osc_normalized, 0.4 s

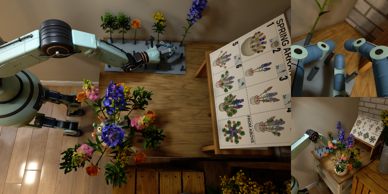R 759 229 119, 91 41 -9, 41 -91 1, 18, tips 0 -16 146, 15 9 147, -15 8 147. Base. Camera 589 -324 955, 4 32 -95, 100 1 4

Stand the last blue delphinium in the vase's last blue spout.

[0.194, 0.314, -0.135, -0.017, 0.082, 0.326, 0.75, 0.000, 0.000, 0.000, 0.000, 0.000, 0.000, 0.000, 0.000, 0.000, 0.000, 0.000, 0.000]
